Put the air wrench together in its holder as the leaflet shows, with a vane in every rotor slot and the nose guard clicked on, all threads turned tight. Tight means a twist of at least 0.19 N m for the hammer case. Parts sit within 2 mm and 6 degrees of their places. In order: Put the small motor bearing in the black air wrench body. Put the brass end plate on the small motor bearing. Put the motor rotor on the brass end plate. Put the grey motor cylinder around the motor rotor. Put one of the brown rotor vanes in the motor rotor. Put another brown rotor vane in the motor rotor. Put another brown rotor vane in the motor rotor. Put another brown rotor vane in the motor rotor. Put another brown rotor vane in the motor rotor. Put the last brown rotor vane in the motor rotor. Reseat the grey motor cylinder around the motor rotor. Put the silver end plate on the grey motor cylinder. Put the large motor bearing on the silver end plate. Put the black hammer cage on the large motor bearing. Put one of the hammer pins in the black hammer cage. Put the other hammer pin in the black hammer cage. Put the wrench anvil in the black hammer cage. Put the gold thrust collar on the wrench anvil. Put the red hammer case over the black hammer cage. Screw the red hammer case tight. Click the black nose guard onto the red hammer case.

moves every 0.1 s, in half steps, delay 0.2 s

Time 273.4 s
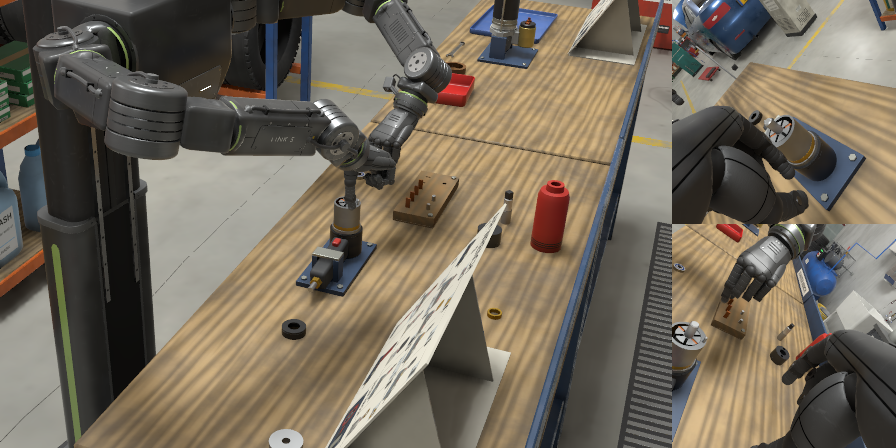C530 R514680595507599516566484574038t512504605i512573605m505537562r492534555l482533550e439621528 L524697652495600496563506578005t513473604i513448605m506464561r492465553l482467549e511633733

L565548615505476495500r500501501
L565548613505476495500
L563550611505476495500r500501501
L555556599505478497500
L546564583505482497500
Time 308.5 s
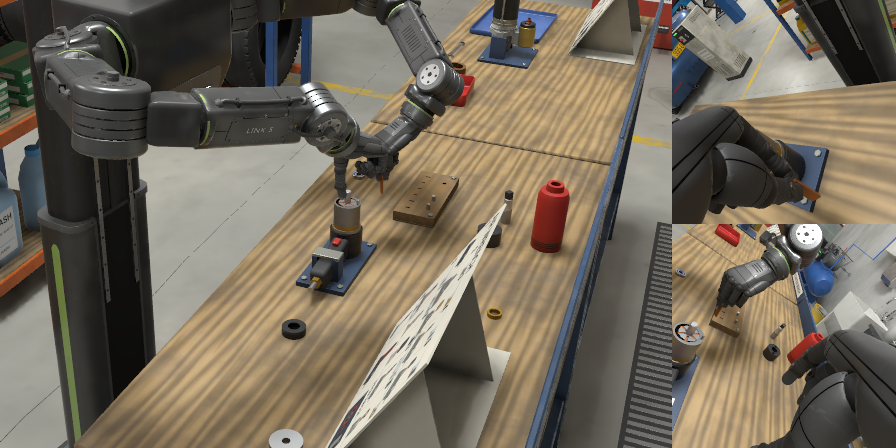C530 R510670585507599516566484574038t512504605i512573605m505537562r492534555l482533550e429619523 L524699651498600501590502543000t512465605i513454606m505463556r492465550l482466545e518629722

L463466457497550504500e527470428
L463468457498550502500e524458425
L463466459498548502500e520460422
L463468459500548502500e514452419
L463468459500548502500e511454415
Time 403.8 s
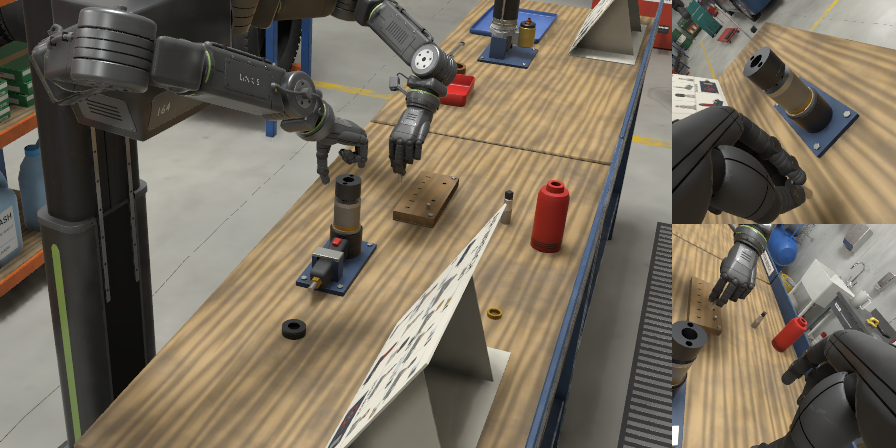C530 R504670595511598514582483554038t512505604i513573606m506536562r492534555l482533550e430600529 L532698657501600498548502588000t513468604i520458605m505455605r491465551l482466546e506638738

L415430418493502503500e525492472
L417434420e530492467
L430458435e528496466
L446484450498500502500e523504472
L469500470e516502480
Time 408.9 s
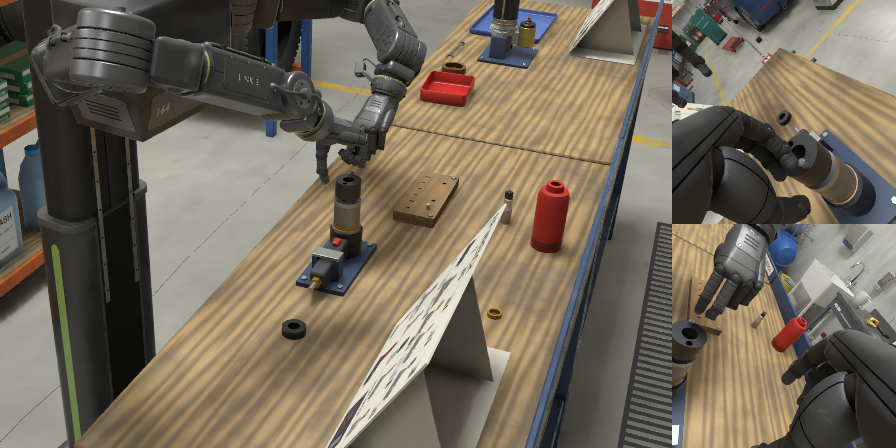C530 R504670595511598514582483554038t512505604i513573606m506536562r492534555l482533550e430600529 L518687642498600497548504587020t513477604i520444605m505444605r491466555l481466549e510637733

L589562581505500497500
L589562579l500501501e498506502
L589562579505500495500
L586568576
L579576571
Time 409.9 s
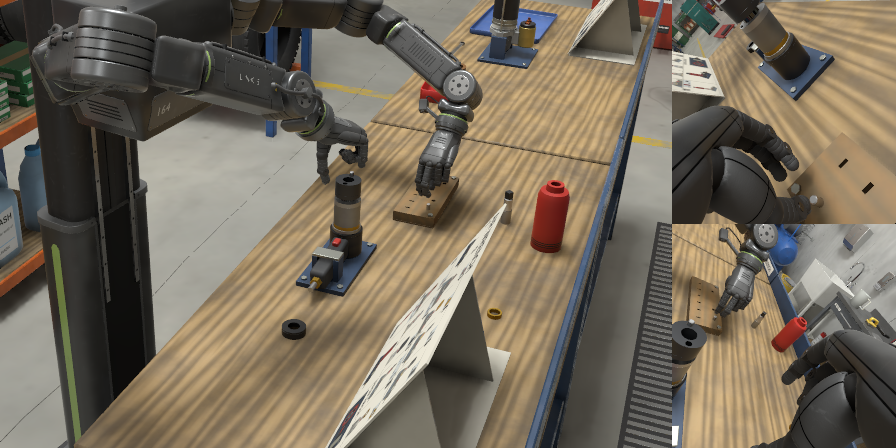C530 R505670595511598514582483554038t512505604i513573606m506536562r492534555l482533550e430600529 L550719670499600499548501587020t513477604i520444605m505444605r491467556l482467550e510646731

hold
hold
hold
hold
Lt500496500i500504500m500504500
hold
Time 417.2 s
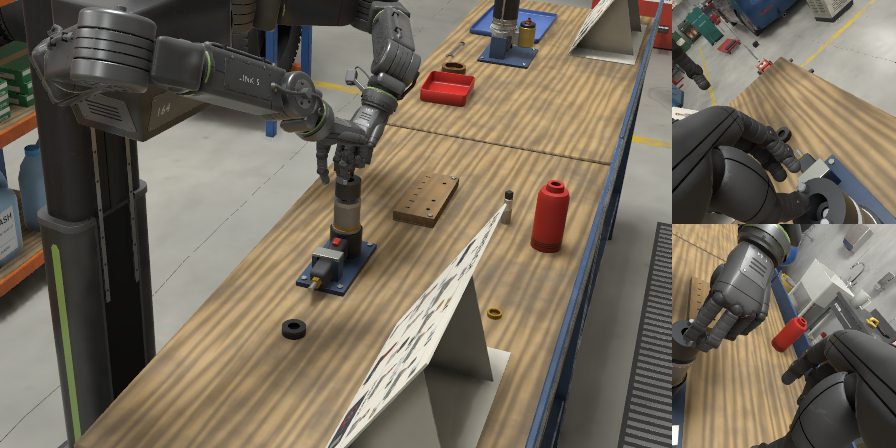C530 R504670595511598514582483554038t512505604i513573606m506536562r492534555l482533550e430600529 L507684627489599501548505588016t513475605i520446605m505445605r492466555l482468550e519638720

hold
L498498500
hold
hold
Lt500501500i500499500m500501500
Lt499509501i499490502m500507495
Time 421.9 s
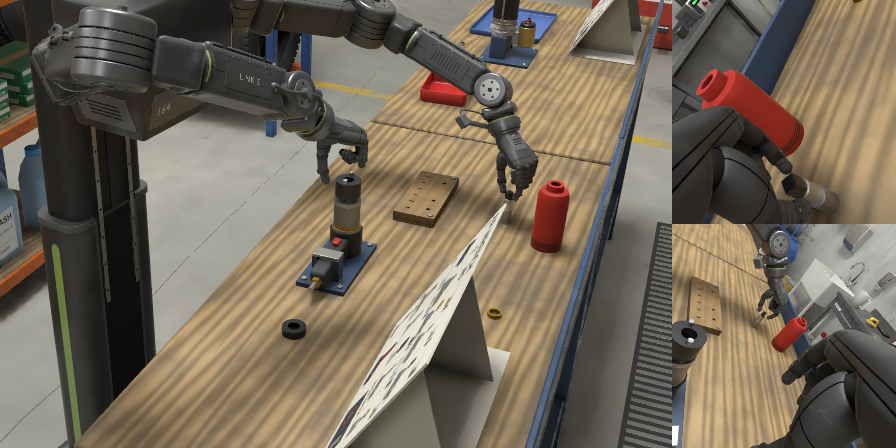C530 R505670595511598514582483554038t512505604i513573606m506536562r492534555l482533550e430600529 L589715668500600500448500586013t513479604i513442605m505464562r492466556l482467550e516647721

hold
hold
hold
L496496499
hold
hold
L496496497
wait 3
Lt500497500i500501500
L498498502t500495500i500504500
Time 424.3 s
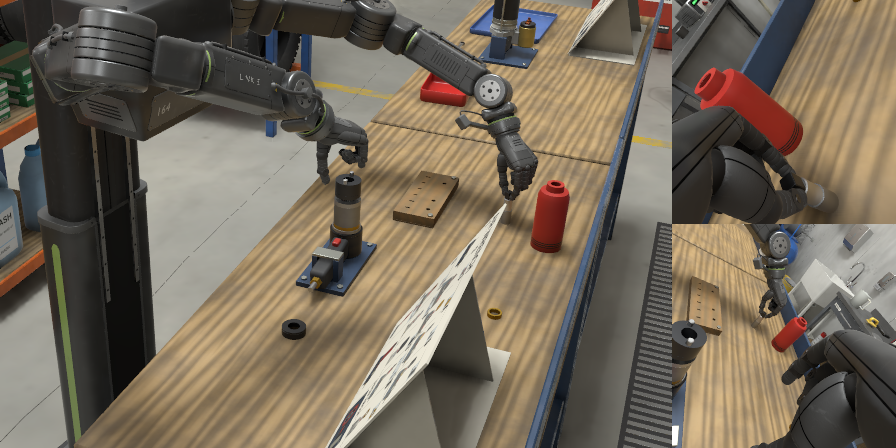C530 R505670595511598514582483554038t512505604i513573606m506536562r492534555l482533550e430600529 L589715668500600500448500586001t513471604i513450605m505464561r492466554l482467549e516647721

L410432459500530500500m500500497r500500498l500500498
L393430450500534500500e478462543
L386430447500536500500m500500497r500500498l500500498
L384432447500538502500
L383432449500538502500m500500498r500500498l500499498
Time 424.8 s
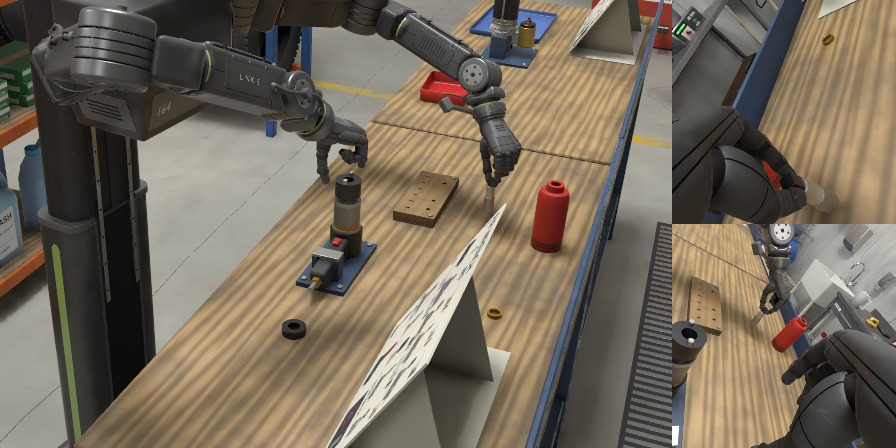C530 R504670595511598514582483554038t512505604i513573606m506536562r492534555l482533550e430600529 L576705662501600500461500592001t513470604i513450605m506463557r492467551l482467546e513641729

L384432447500538502500
L384432447500538502500m500499498r500499498
L384432447500538502500
L384432447500538502500
L384430447500538502500
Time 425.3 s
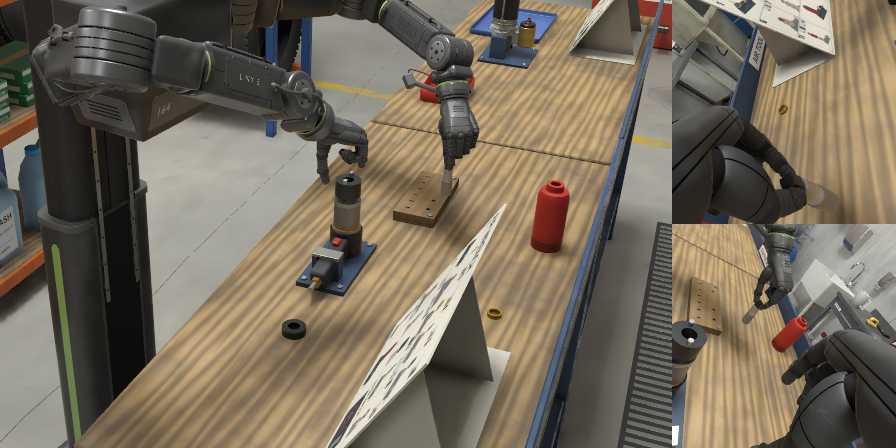C530 R505670595511598514582483554038t512505604i513573606m506536562r492534555l482533550e430600530 L553691651501600500487500599001t513470604i513450605m506463554r492466548l482466544e509636735

L384432447500538502500r499499499l500499499
L384432447500540502500e520484477
L382432446500540502500e526482468
L384434447500538502500e532478459
L387442449502536502500
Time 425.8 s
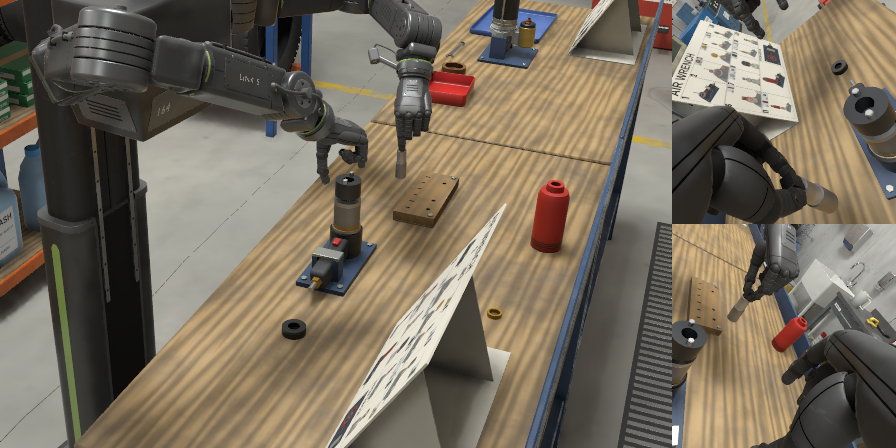C530 R504670595511598514582483554038t512505604i513573606m506536562r492534555l482533550e430600530 L529677640501600500514500599002t513470604i513450605m506462553r491465547l482465543e510634733

L411480462502528502500
L441518475500520502500
L470530488
L487520496
hold
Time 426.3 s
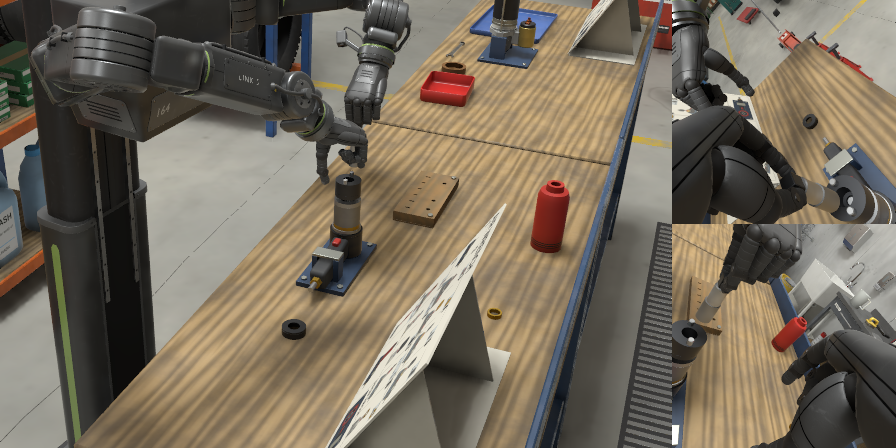C530 R504670594511598514582483554038t512505604i513573606m506536562r492534555l482533550e430600530 L509671631501600500537500593002t513470604i513450605m506462553r491465547l482465543e516632726

hold
hold
L496500501500500502500
L498502502499500504500
L497506504
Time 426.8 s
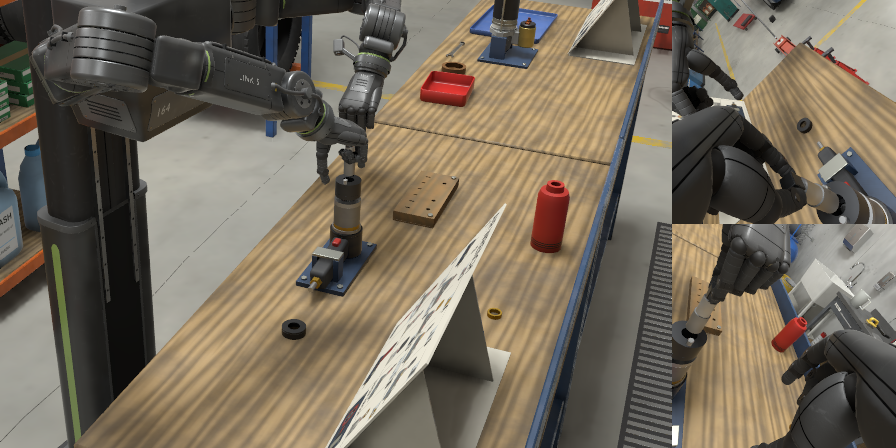C530 R504670595511598514582483554038t512505604i513573606m506536562r492534555l482533550e430600530 L508672631500600500538500593002t513470604i513450605m506462553r491465547l482465543e516632725

L498508502
L498510502
L498510500
L498510500
L496508499
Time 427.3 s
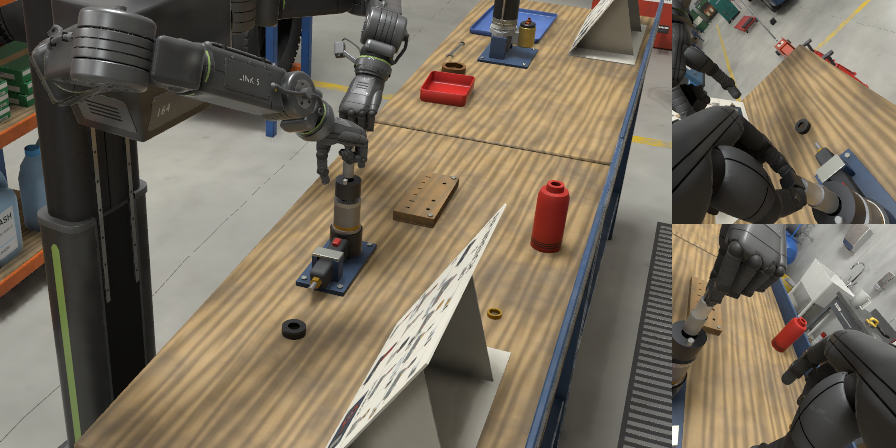C530 R504670595511598514582483554038t512505604i513573606m506536562r492534555l482533550e430600530 L508674631498600499538501593002t513470604i513450605m506462553r491465547l482465543e516633726

L496506499
L496504501
hold
L498502502
L498500500
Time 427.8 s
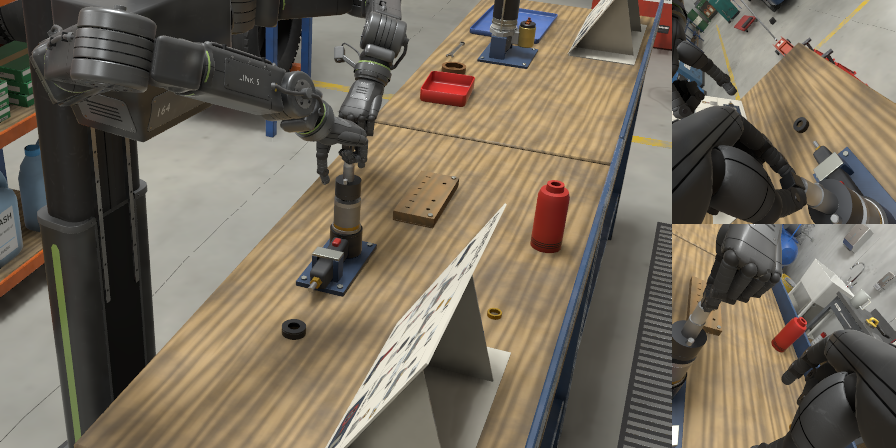C530 R504670595511598514582483554038t512505604i513573606m506536562r492534555l482533550e430600530 L508676631498600499538501593002t513470604i513450605m506462553r491465547l482465543e516634726

hold
hold
L498502500
L498506500500498502500
L498514500
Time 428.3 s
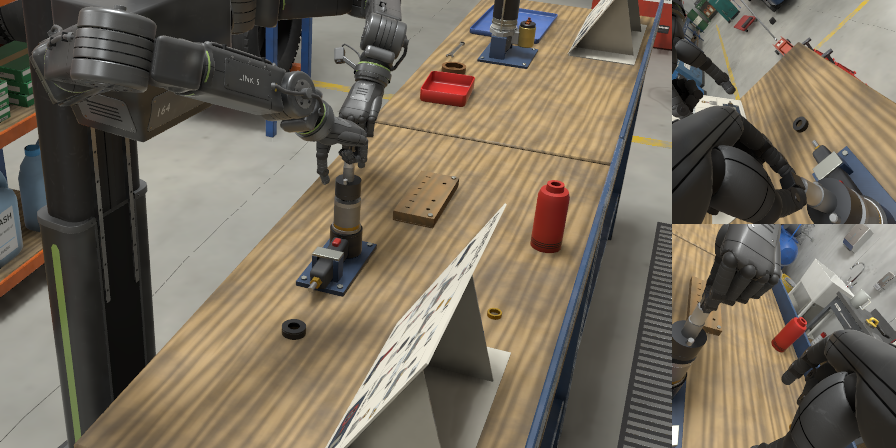C530 R504670595511598514582483554038t512505604i513573606m506536562r492534555l482533550e430600530 L508676631498600499538501593002t513470604i513450605m506462553r491465547l482465543e516634726

L498520500
L498520500
L498516500
hold
hold
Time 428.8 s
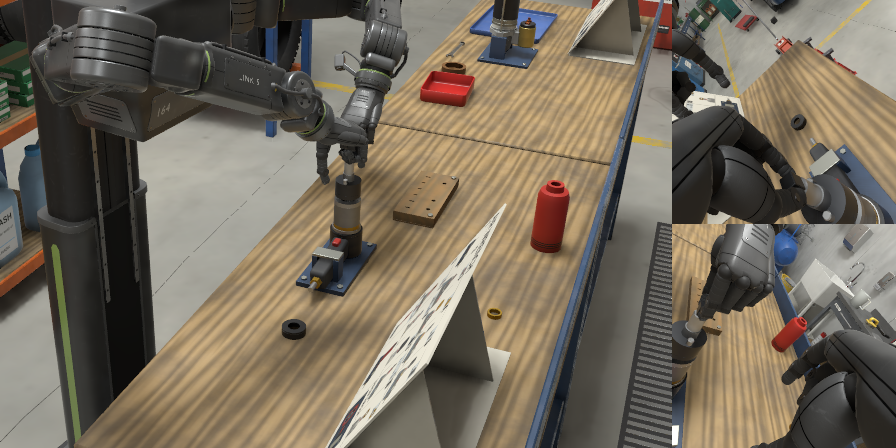C530 R504670595511598514582483554038t512505604i513573606m506536562r492534555l482533550e430600530 L508680631497600499537502593002t513470604i513450605m506462553r491465547l482465543e516635726

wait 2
Lt501495498i501505498
Lt500501500i500501500
Li500499500
Lt500501500i500498500
L496486501t500502500i500498500
L498470502t500503500i500497500
L498460500t500503500i500498500
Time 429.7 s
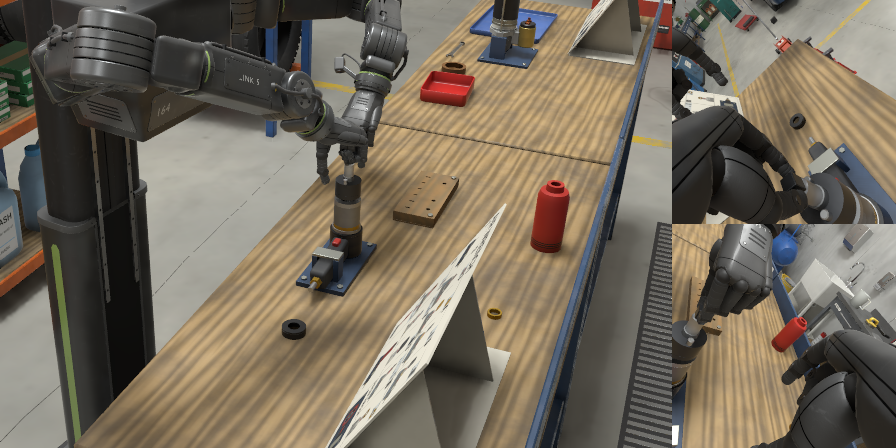C530 R504670595511598514582483554038t512505604i513573606m506536562r492534555l482533550e430600530 L508681631497600499537502593004t513472604i513448605m506462553r491465547l482465543e515636726

L498458500t500503500m500500503r500500501l501502502
L496470499i499499500m500500505r500501505l500502505
L496482499m500501504r500501504l500502505
Li500499500l500500502
Lm500500502r500500502l501500501
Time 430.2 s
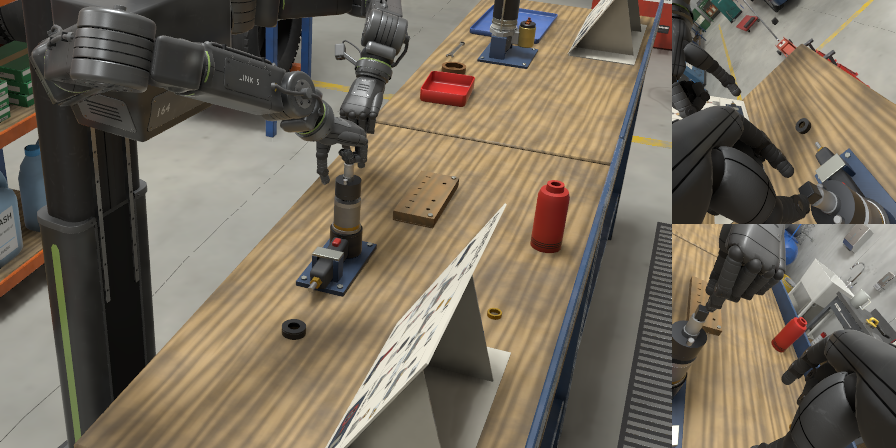C530 R504670595511598514582483554038t512505604i513573606m506536562r492534555l482533550e430600530 L508674631497600499537502593010t512476604i513446605m506463555r491465549l482467545e516633726

Ll501500501
Lm500500502
Lm500500502r500500502l500500502
L498500502
Lm500500502r500500502
hold
Lm499500502r500500501
hold
L498500500m500500501
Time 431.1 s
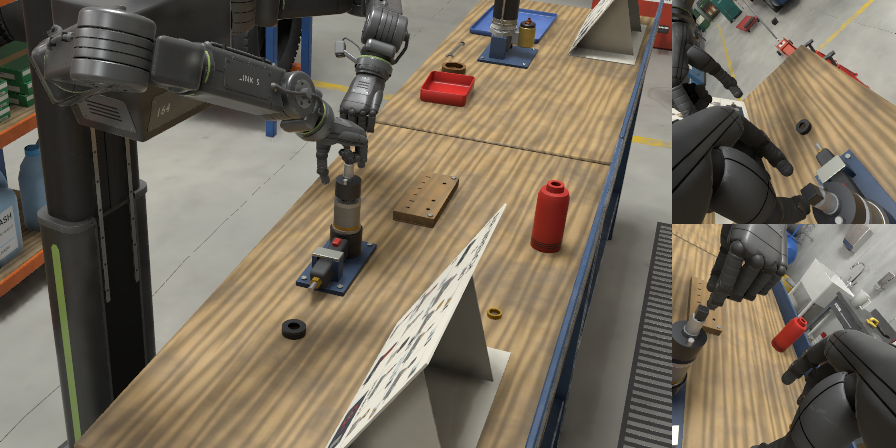C530 R504670595511598514582483554038t512505604i513573606m506536562r492534555l482533550e430600530 L508673631497600499537502593010t512476604i513444605m505463562r491466555l482467550e516633726

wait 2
Lt500501501i500498501
Lt500508502i500490502m499499510
Lt500520502i502480502m498490528
Lt500528499i505473499m498469539
Lt500526497i505478497m500452531
Li505487497
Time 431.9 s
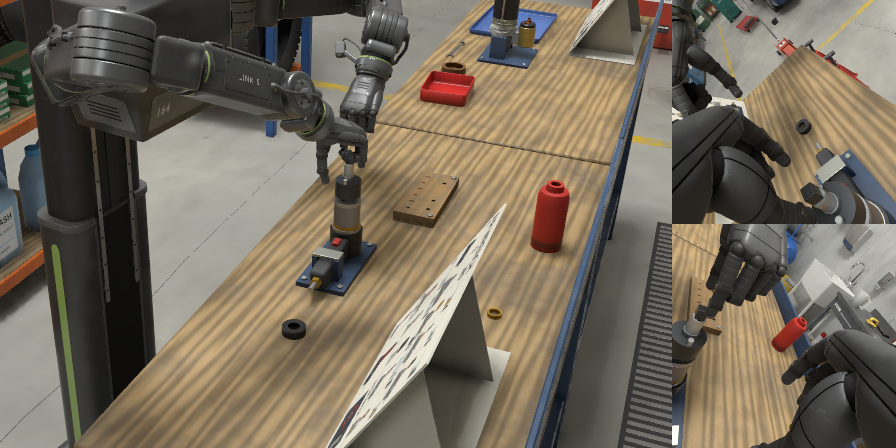C530 R504670595511598514582483554038t512505604i513573606m506536562r492534555l482533550e430600530 L508674631497600499537502593043t512495607i515424607m504454591r491466555l482467550e516633726

Lm502475502
hold
hold
hold
L519514485500490498500t500490501i500505501m500506500
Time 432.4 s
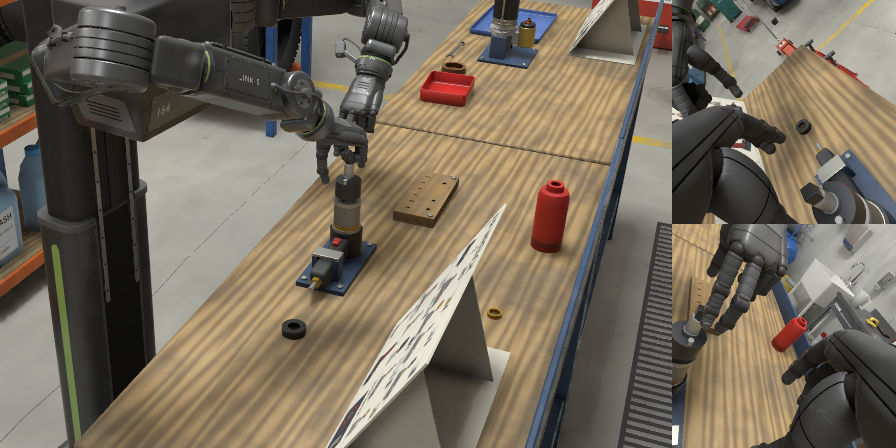C530 R504670595511598514582483554038t512505604i513573606m506536562r492534555l482533550e430600530 L508674631497600499537502593081t512511603i520411604m505411605r491466555l482467550e516633726

L544530467502480498500t500484501i500511501m500512500
L568548449502470498500t500485501i500513501m500512500e524514456
L582558439502466498500t500488500i500511500m500512500e528514444
L589562435500462498500t500489500i500510500m500512500
L591562433500462498500t500494500i500510500m500511500
L589562433498460498500t500495500i500504500m500505500
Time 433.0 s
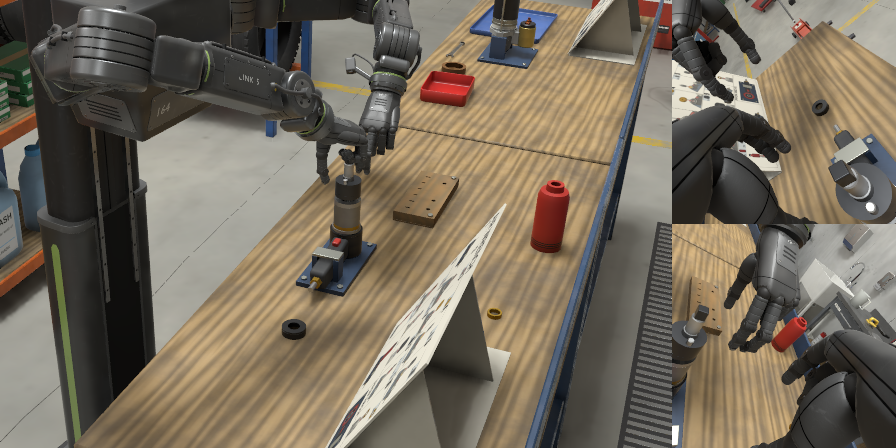C530 R505670595511598514582483554038t512505604i513573606m506536562r492534555l482533550e430600530 L520682623497600500521500598053t512492605i520427606m505426605r491466555l482467550e520636717

L589564433499460496500i500505500m500504500
L591564433499460496500t500497500i500501500
L591564433501460496500t500499500i500502500
L591564433501460496500t500497500i500503500m500502500e514524411
L591564433501460496500t501500500i500501500m501500500e508526408
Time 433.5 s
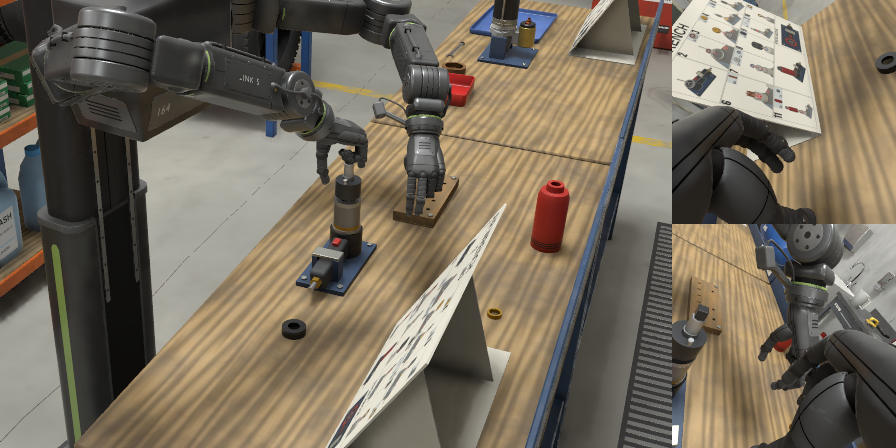C530 R504670595511598514582483554038t512505604i513573606m506536562r492534555l482533550e430600530 L537694610497600500496500600038t512486605i520435606m505435605r491466555l482467550e524641706

L591562433499460496500t500501500m500499500
L591562433499460496500t500501500m500499500
L591562433499460496500
L589562435499460496500
L570564448501468496500
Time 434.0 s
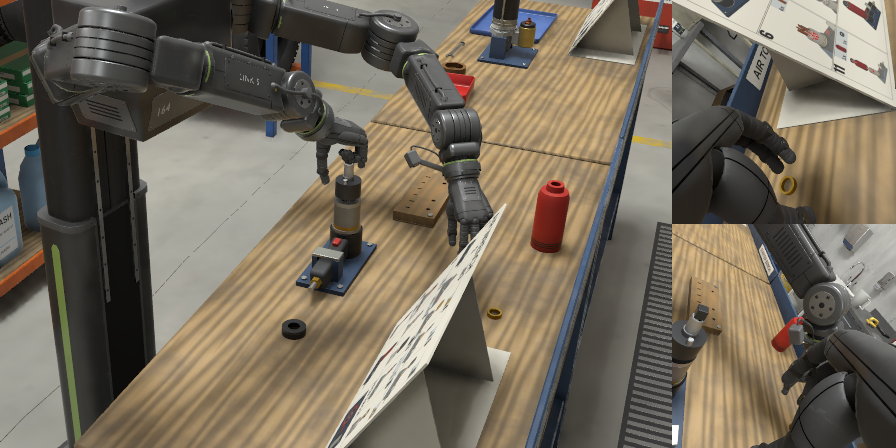C530 R504670594511598514582483554038t512505604i513573606m506536562r492534555l482533550e430600530 L558709595498600500466499594037t513485605i520436606m505436605r491466555l482467550e525649682

L549560464501476496500
L526542482
hold
L502506500499498496500
hold
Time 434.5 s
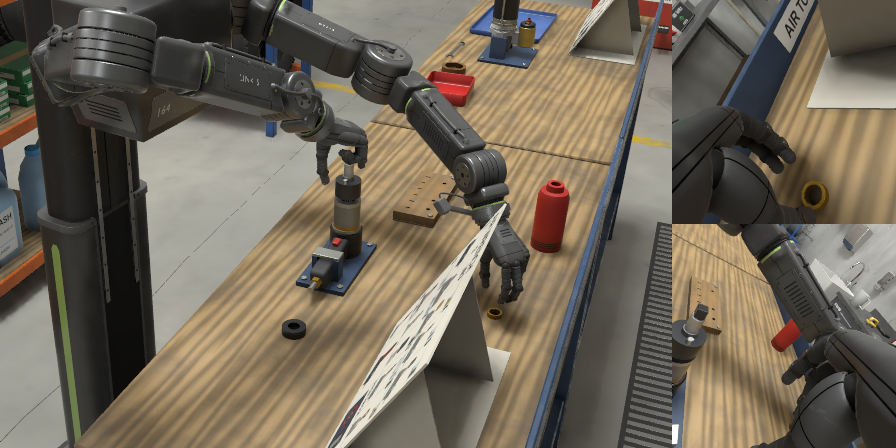C530 R504670594511598514582483554038t512505604i513573606m506536562r492534555l482533550e430600530 L571720586498600500449499586037t513485605i520436606m505436605r491466555l482467550e520655666

hold
hold
L498518502
L498538502
L496548501
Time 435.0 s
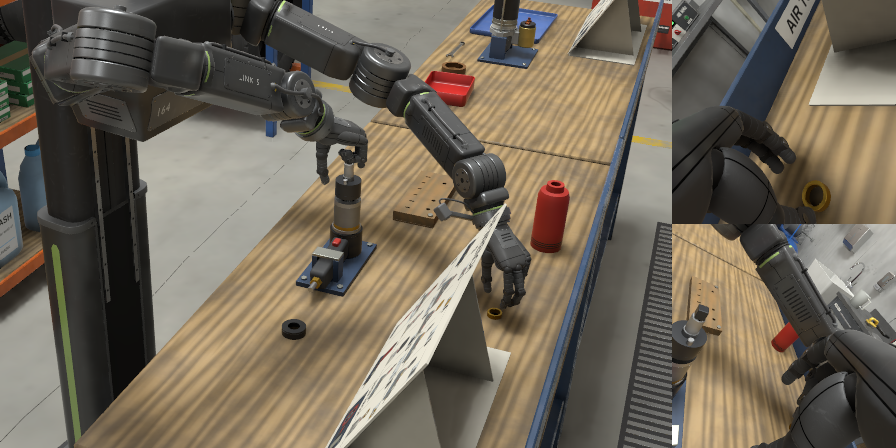C530 R504670594511598514582483554038t512505604i513573606m506536562r492534555l482533550e430600529 L571721586500600500449500586037t513485605i520436606m505436605r491466555l482467550e520655666

L497544504
L496526501
hold
hold
hold
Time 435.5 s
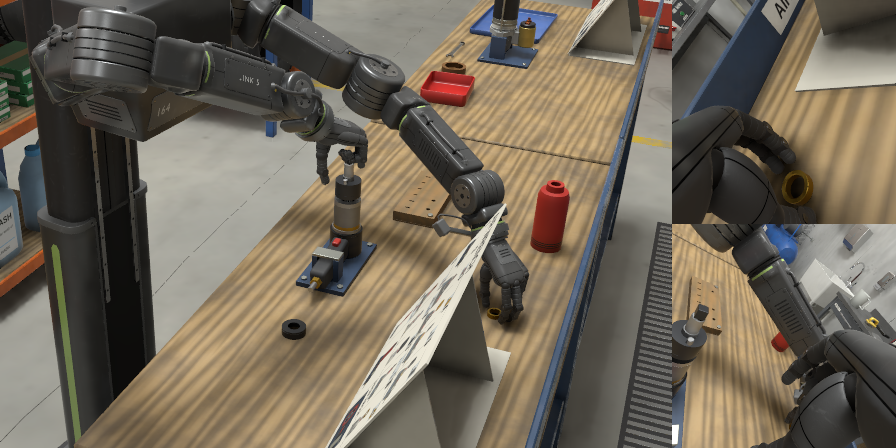C530 R504670594511598514582483554038t512505604i513573606m506536562r492534555l482533550e430600529 L571729585500600500449500586037t513485605i520436606m505436605r491466555l482467550e517660662

hold
L495502503t500495500i500506500m500505500
L495502505
Lt500495500m500505500
Lt500495500i500507499m500505500
Lt500495500i500507499m500505500
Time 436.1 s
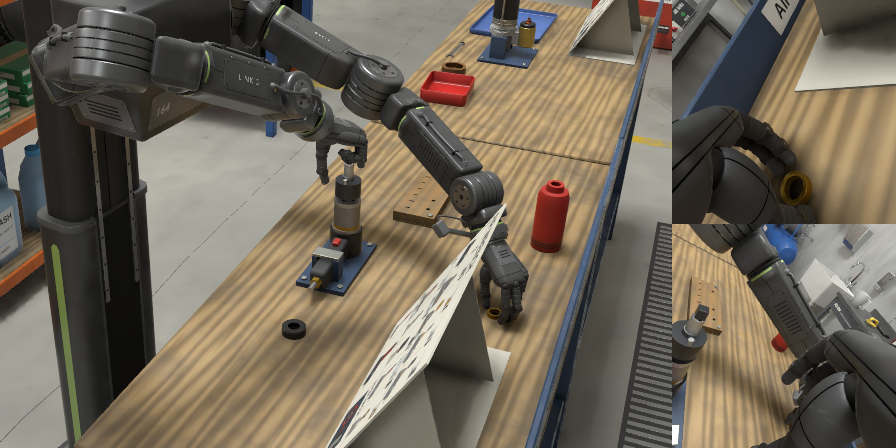C530 R504670594511598514582483554038t512505604i513573606m506536562r492534555l482533550e430600530 L571729585500600499449501586030t512482605i520439606m505440605r491466555l482467550e517660662

Li500506500m500505500
Lt500495500i500504500m500505500
Lt500499500m500501500
Lt500494499i500502499m500502499
Lt500493498r500500498l500500498
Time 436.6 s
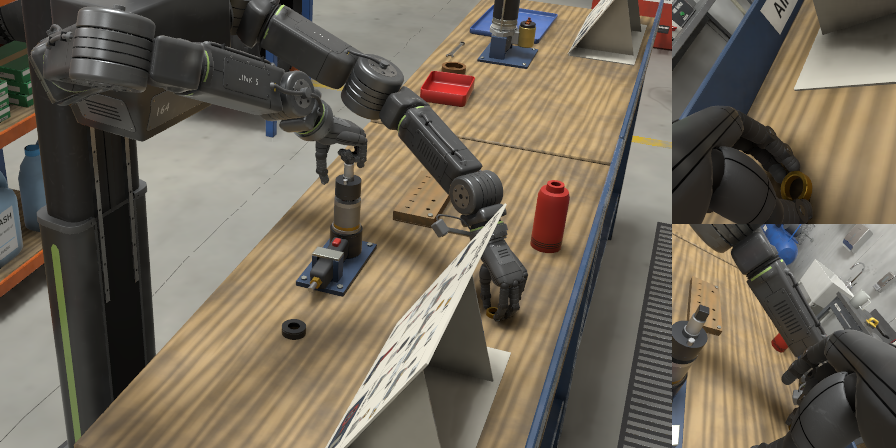C530 R504669594511598514582483554038t512505604i513573606m506536562r492534555l482533550e430600530 L571729586500600500449500586021t513480605i520446606m505446606r491466555l482467550e517660662

L493492507500502500500t501492498i500502499m500503499l501500498
L484472511500510500500r500500498e518482534
L468452521498520500500i499503500r500500498l501500498e529470564
L451440536500532500500
L437436546500540500500
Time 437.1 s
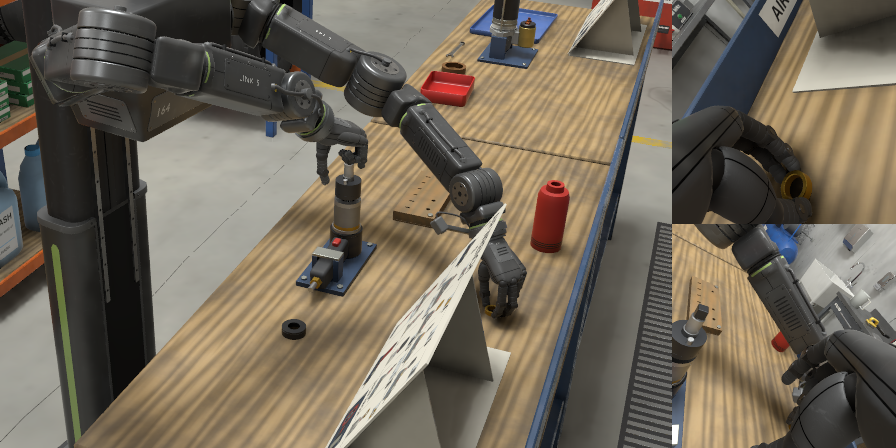C530 R505670594511598514582483554038t512505604i513573606m506536562r492534555l482533550e430600530 L570727586500600500451500587020t513478604i520446605m505446605r492466553l483467548e518659664

L432436551500546500500i500504499m500504499r500499498l500499499
L432436549500546502500
L433438547500548502500
L433438547500548502500
L433436547500548502500
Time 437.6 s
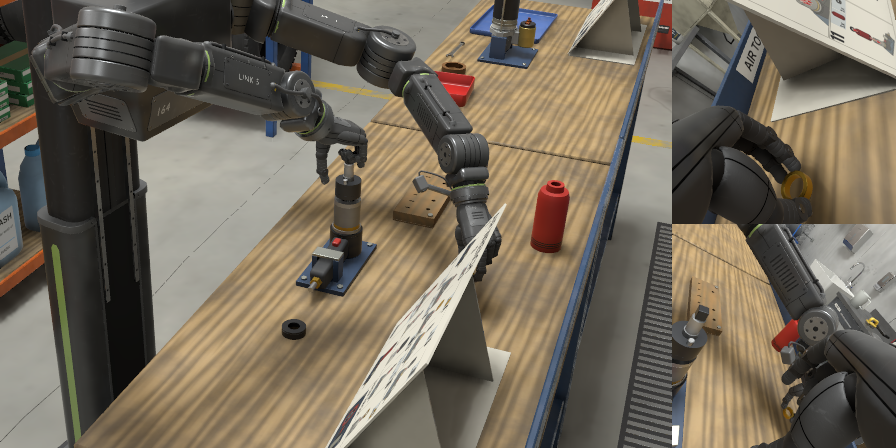C530 R504670595511598514582483554038t512505604i513573606m506536562r492534555l482533550e430600529 L557713596501600500481500598020t513478604i520446606m506446606r492465550l482466546e524651686

L432436549502548502500
L432436549502548502500e501474549
L433438547502548502500e500472545
L433438547502548502500
L433438547500546502500
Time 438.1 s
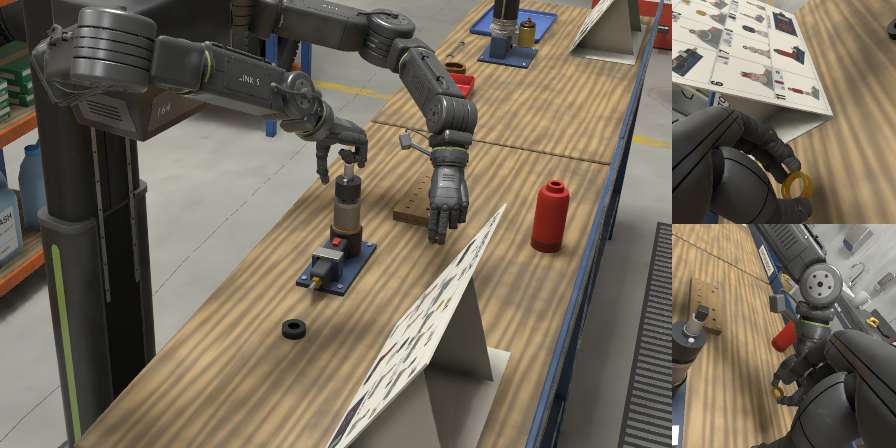C530 R504670595511598514582483554038t512505604i513573606m506536562r492534555l482533550e430600530 L543701606501600500515500599020t513478604i520446606m506446606r492465550l482466546e524646698

L433438547500546502500
L433438547502548502500
L433436547502548502500
L431438547502548502500
L431438547502548502500
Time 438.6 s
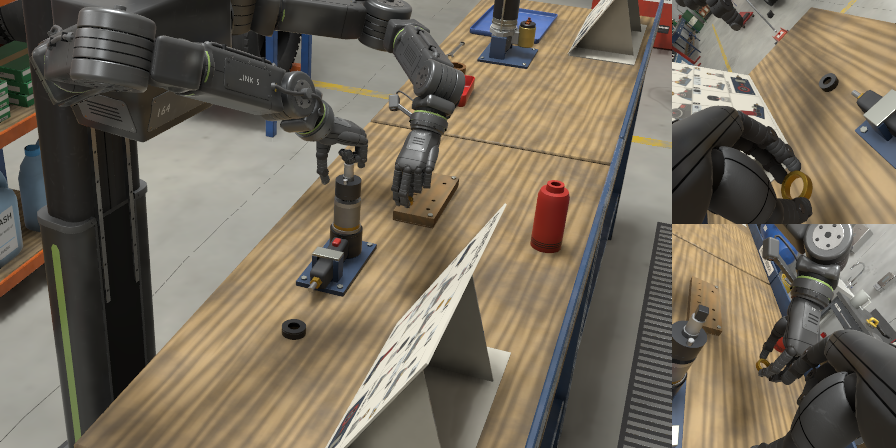C530 R504670595511598514582483554038t512505604i513573606m506536562r492534555l482533550e430600530 L530688615501600499547500588020t513478604i520446606m506446606r492465550l482466546e523642707

L431438547502548500500
L433438547502548500500e496472520
L433440547502548500500e499456516
L433442547502548502500e499444516
L442466542502542502500e500452512
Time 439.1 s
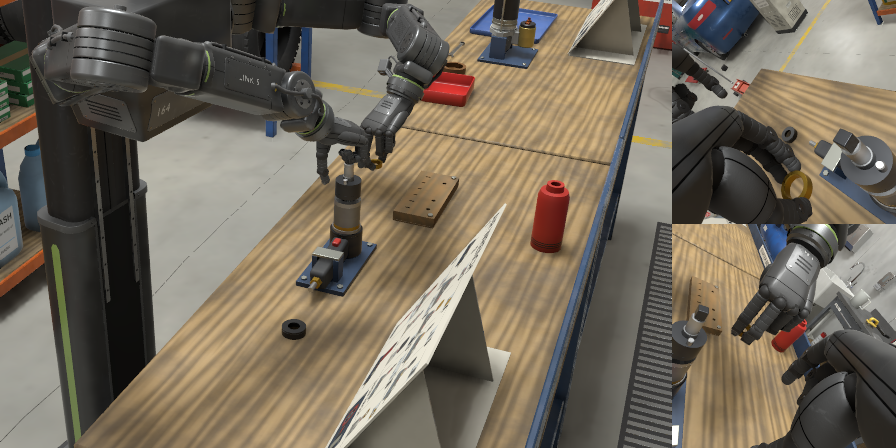C530 R504669595511598514582483554038t512505604i513573606m506536562r492534555l482533550e430600530 L517677624501600500571500571020t513478604i520446606m506446606r492465550l482466546e522639711

L456502531502530502500e498468510
L474526518502518502500e499488504
L486526508
hold
L496502501500500500500
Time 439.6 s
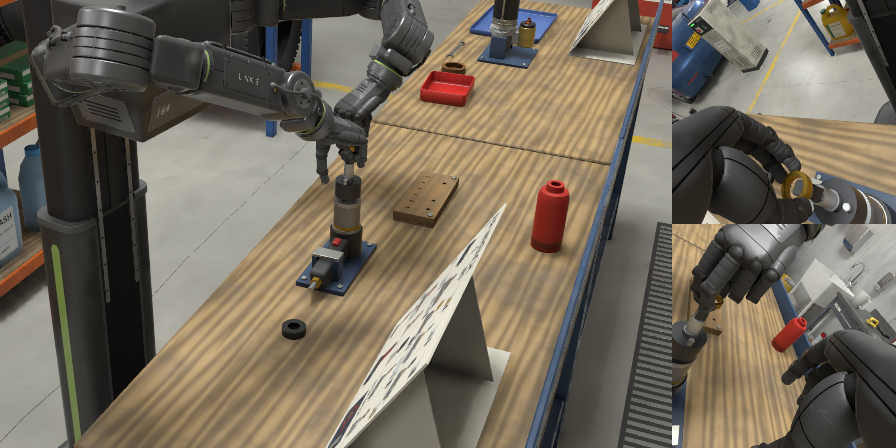C530 R504670595511598514582483554038t512505604i513573606m506536562r492534555l482533550e430600530 L508675631500600500586500552020t513478604i520446606m506446606r492465550l482466546e522631714

hold
hold
L498500502497500504500
L498502500497500506500
L498504500497500506500
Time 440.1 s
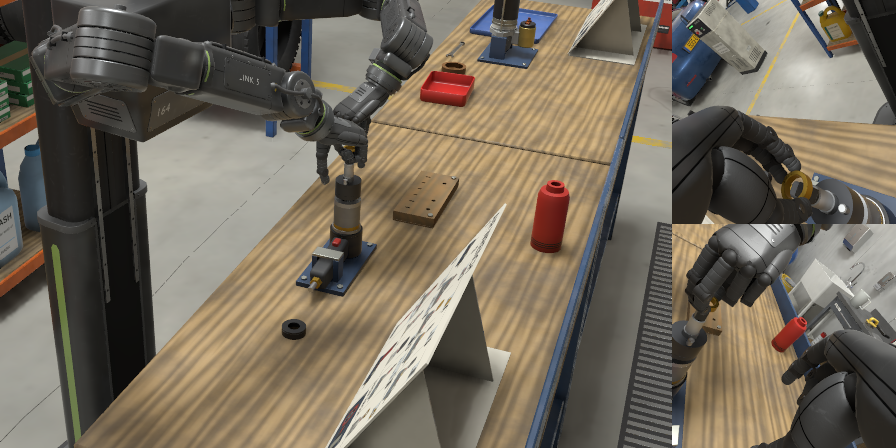C530 R504670595511598514582483554038t512505604i513573606m506536562r492534555l482533550e430600530 L508676631500600500586501552020t513478604i520446606m506446606r492465550l482466546e522631714

L498506500
L498506502
L498506502
L498506502
L498506500
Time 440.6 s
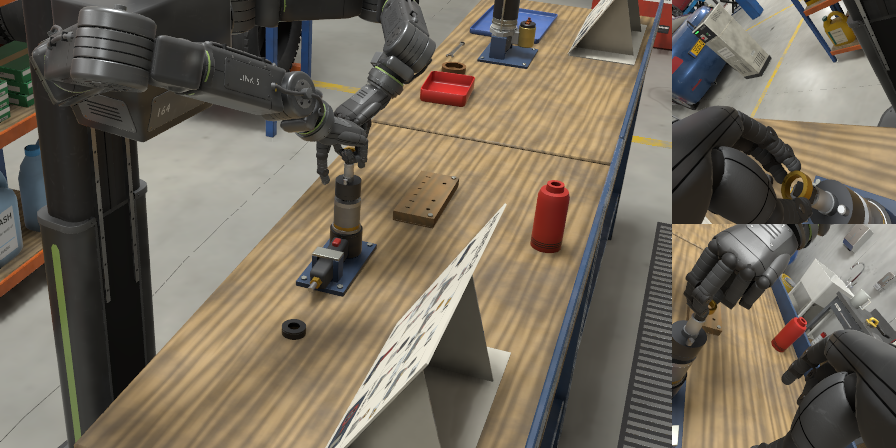C530 R504670595511598514582483554038t512505604i513573606m506536562r492534555l482533550e430600530 L508677631497600498586504551020t513478604i520446606m506446606r492465550l482466546e522632714

L498504500
hold
hold
hold
L496508499
L496516499
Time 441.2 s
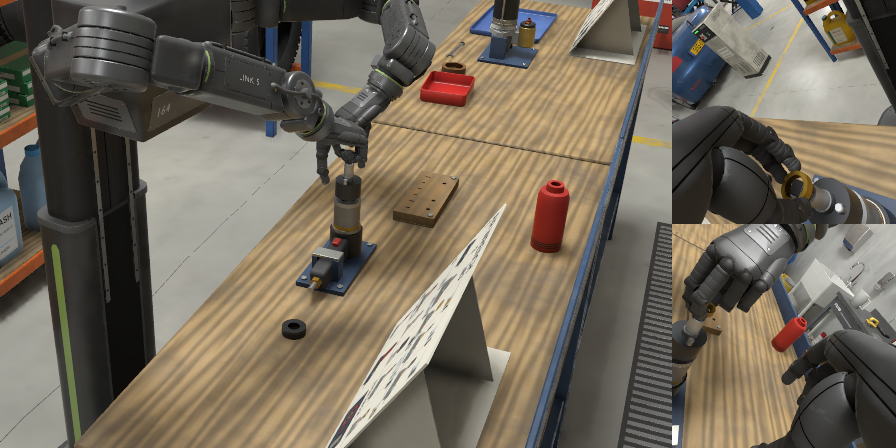C530 R504670595511598514582483554038t512505604i513573606m506536562r492534555l482533550e430600530 L508678631497600498586503551020t513478604i520446606m506446606r492465550l482466546e522632714

L496520499
L498520500
L498524500
L498530500
L496532501
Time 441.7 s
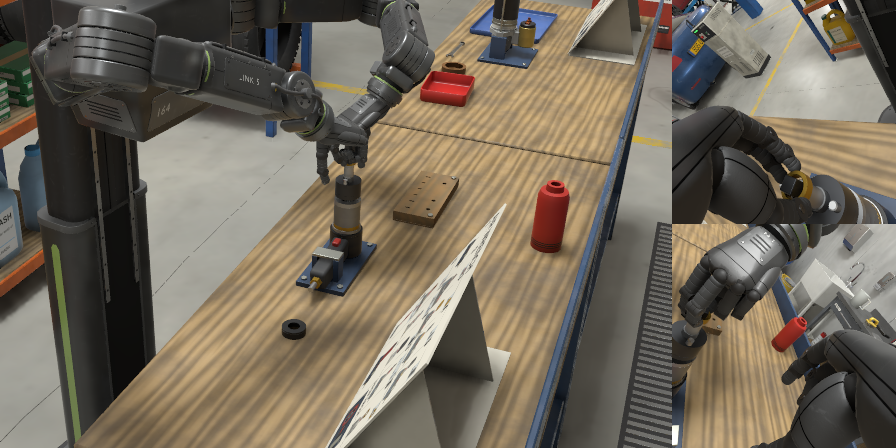C530 R504670595511598514582483554038t512505604i513573606m506536562r492534555l482533550e430600530 L508682631497600498586504552020t513478604i520446606m506446606r492465550l482466546e522634714

L496528501
hold
L498508500
hold
hold
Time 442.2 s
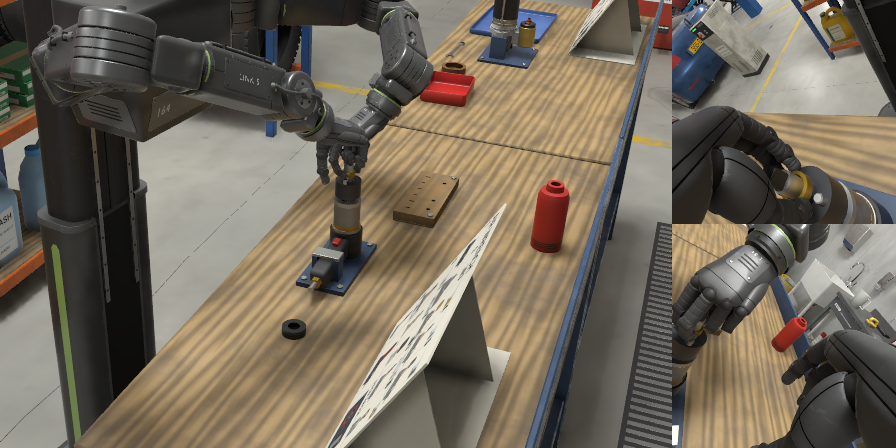C530 R504670595511598514582483554038t512505604i513573606m506536562r492534555l482533550e430600530 L507687631497600498586504552020t513479604i520446606m506446606r492465550l482466546e522636714

hold
R489480492 Lt500495499i499503499
R483458483 Lt500498500i500501500m500501500
R473430469 Lt500501500i500499500m500499500
R466416463 L496494501t500501500i500498500m500498500
R466416463 L496466501t500502500i500498500m500498500
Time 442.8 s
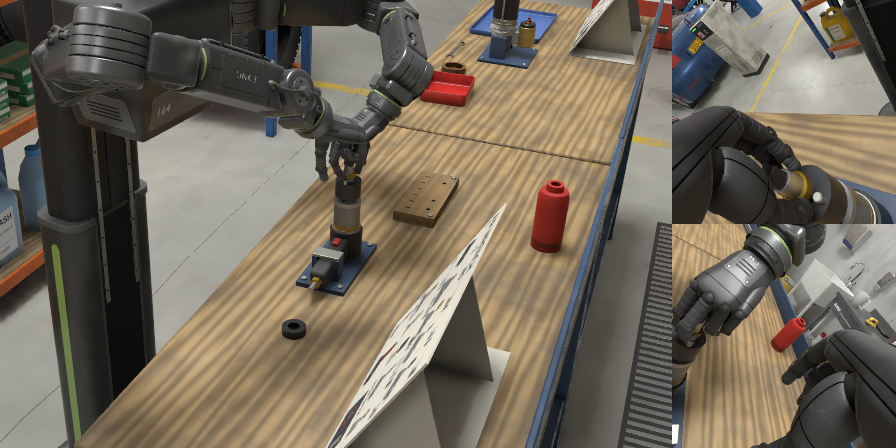C530 R503666593511598514582483554038t512505605i513573606m506536562r492534555l482533550e425598528 L508687631497600498586504551021t513479605i520446606m506446606r492465550l482466546e522636714

R469428470 L502436500500498500500t500502500i500497500m500497500e502468502
R479454480 L522418504500488500500t500505500i500493500m500493500r500500501l500500501
L547420508500476500500t500510500i500488500m500488500r500501502
R496492499 L571446513502464500500t500514500i500485500m500485500r500501503l500501503
L585476515502456500500t500517500i500484500m500484500
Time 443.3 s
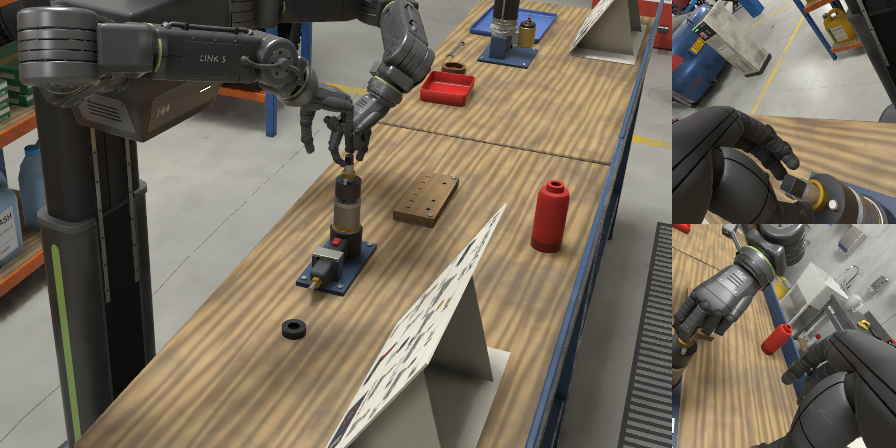C530 R497651586511598514582483554038t512505605i513573606m506536562r492534555l482533550e414599525 L509677631497600498584503554031t513483605i520440606m506440606r492465551l482466546e521631716

L591500516502452500500t500515499i500485499m500485499r500500502
L593512517502450500500t500508499r500500502l500500501
L593516517502450498500t500503500l500500501
L593518517502450498500
L593518517502452498500
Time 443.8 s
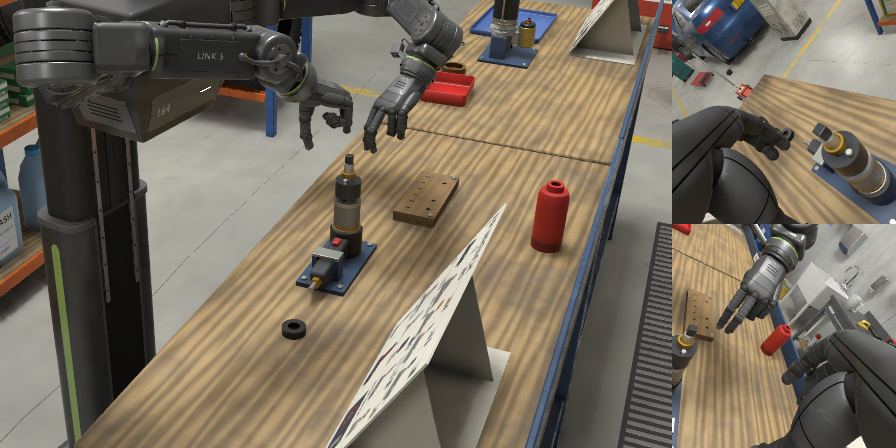C530 R498651586511598514582483554038t512505605i513573606m506536562r492534555l482533550e414599525 L525673633497600498565503576071t512503604i520419605m506419605r492466554l482467549e519631720

L593518517500452498500e499496504
L593518517501452496500e500494500
L593518517503450496500e501500496
R496500499 L593518517503450496500e503506492
L593518517502450498500e506502489
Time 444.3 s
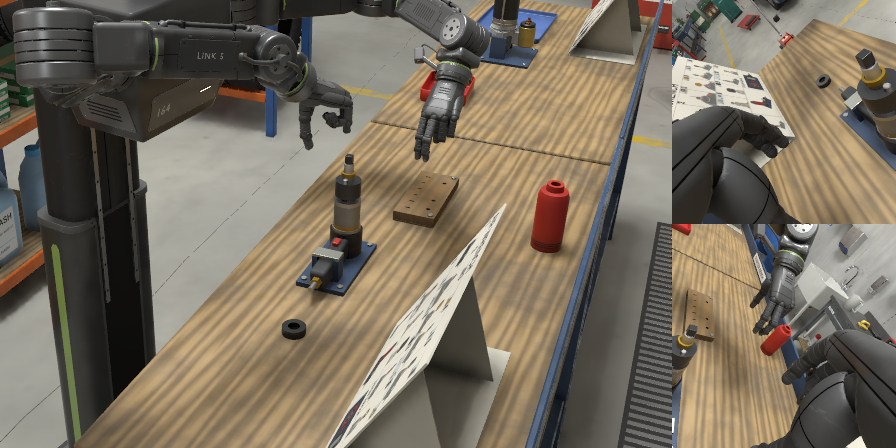C530 R498651586511598514582483554038t512505605i513573606m506536562r492534555l482533550e414598525 L545677637497600499535502594073t512503605i520418605m506418605r492466555l482467550e518631721

L593518517500450498500e507504485
L593516515501450496500e509502481
L593516515501450496500
L593518515503450496500
L591518514503452496500
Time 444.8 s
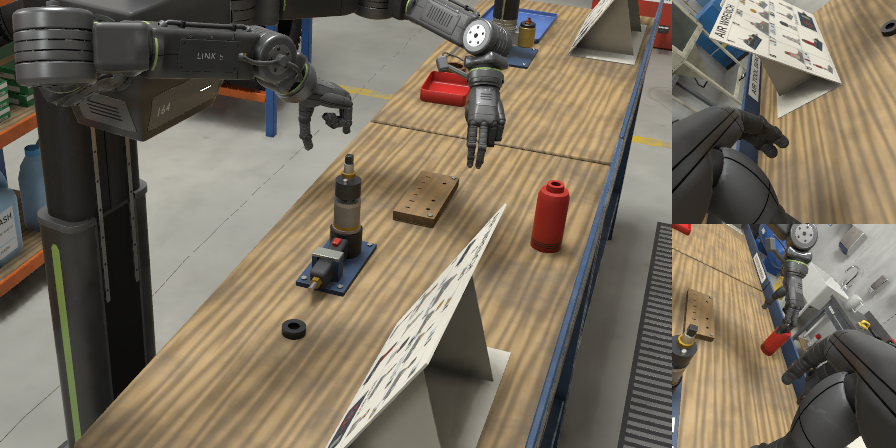C530 R498651586511598514582483554038t512505605i513573606m506536562r492534555l482533550e414598525 L565681640498600499500501600073t512503605i520418605m506418605r492466555l482467550e519631719

L591518516503452496500
L591516514501452496500
L593516515501450496500
L593518515501450496500
L589520514503452496500
